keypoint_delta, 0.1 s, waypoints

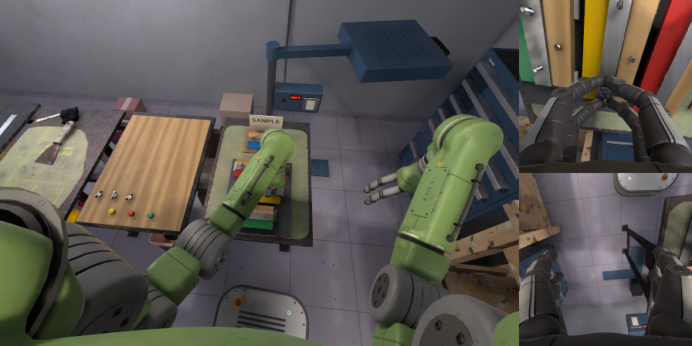R 374 576 274, 0 100 0, -99 0 17, 126, tips 18 -74 147, 18 74 147, -18 74 147, -18 -74 147. L 46 729 384, 0 100 0, -3 0 100, 0, tips 19 3 146, 18 -8 147, -18 -6 146, -18 9 146. Base. Camera 780, 0 85 53, 100 0 0

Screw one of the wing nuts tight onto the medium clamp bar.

R499500500501500500501500500 L500500500499500500499499500t500506500i500499499m500497500r500501499 B500500500
